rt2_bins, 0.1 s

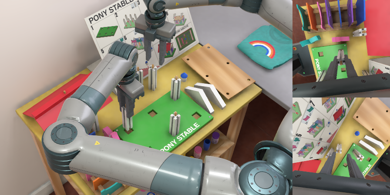R 667 -61 892, -1 0 -100, -95 -32 1, 41. L 592 150 851, 0 0 -100, 100 -5 0, 24. Base. Camera -26 666 1908, 45 -44 -78, -70 -71 0

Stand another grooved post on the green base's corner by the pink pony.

0 128 129 126 128 128 128 174 128 128 128 128 128 128 254 128 128 128
